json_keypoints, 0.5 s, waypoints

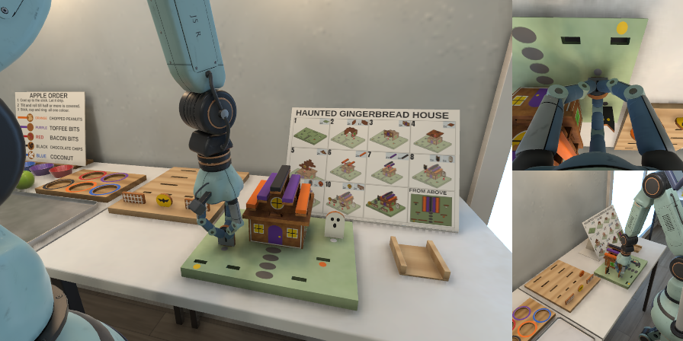R 328 -87 60, 10 -2 -99, 49 87 4, 7, tips 0 -11 145, 8 3 144, -12 7 146. Base. Camera -130 -293 373, 90 27 -34, 28 -96 -2
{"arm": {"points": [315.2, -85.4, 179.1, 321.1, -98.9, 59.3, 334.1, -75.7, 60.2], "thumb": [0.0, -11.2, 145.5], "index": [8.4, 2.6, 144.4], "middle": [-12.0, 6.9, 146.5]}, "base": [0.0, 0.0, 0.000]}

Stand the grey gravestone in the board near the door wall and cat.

{"arm": {"points": [315.3, -85.4, 182.8, 318.4, -104.0, 62.8, 337.1, -70.6, 64.2], "thumb": [0.0, -19.8, 145.8], "index": [16.5, 7.3, 145.1], "middle": [-19.0, 11.0, 146.9]}}
